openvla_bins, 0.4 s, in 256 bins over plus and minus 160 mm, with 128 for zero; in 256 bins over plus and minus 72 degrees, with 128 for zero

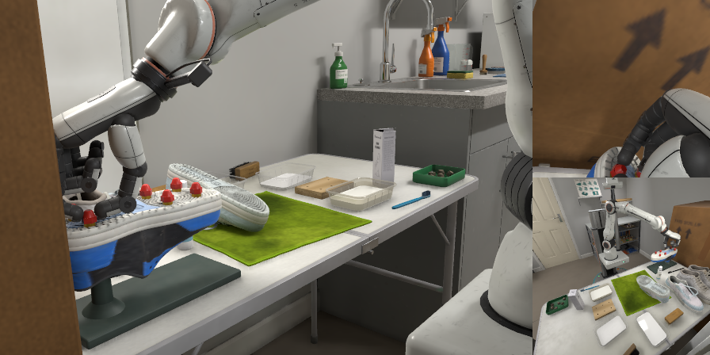R -234 57 687, -8 98 21, -94 -1 -34, 2, tips 22 49 154, 26 83 157, 10 62 97, -14 58 87, -31 57 78. Base. Camera 1072, -3 -97 -24

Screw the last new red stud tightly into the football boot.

128 128 128 128 128 128 18 128 125 128 127 132 128 128 128 128 128 128 128 128 128 128 128 128 128
